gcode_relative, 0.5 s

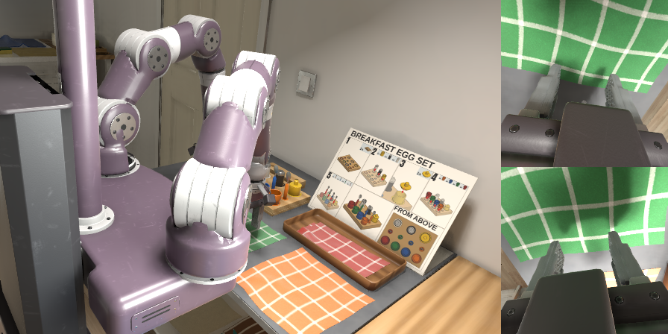R 399 82 855, -1 -1 -100, 100 1 -1, 59. L 399 251 858, 0 0 -100, -100 -1 0, 59. Base. Camera -264 -609 1474, 62 66 -42, 76 -64 11

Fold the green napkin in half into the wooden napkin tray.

T1 G91 G1 X2.5 Y-6.5 Z-28.9
T2 G91 G1 X2.4 Y8.2 Z-29.2 A-0.1 B0.1 C0.0 S59.1
